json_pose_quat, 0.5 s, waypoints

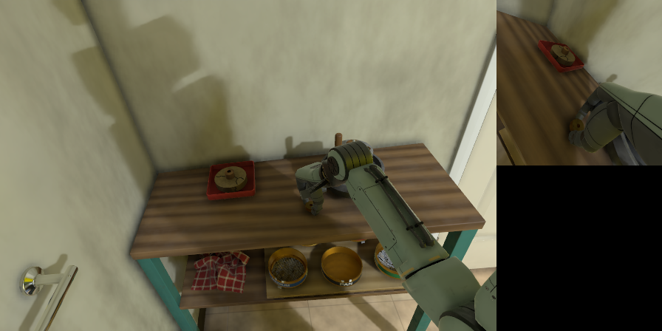R 486 -238 20, 0 0 -100, 86 -51 0, 12, tips 19 33 149, 21 76 150, 8 52 85, -13 49 75. Base. Camera 190 276 647, 55 -56 -62, -78 -61 -14
{"arm": {"position": [0.486, -0.238, 0.020], "rotation": [0.001, -0.868, -0.497, -0.002], "gripper": 0.012, "thumb": [0.019, 0.033, 0.149], "index": [0.021, 0.076, 0.150], "middle": [0.008, 0.052, 0.085], "ring": [-0.013, 0.049, 0.075]}, "base": [0.000, 0.000, 0.000]}

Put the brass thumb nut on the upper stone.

{"arm": {"position": [0.485, -0.238, 0.054], "gripper": 0.000, "thumb": [0.021, 0.053, 0.144], "index": [0.024, 0.059, 0.144], "middle": [0.008, 0.052, 0.078], "ring": [-0.013, 0.049, 0.071]}}
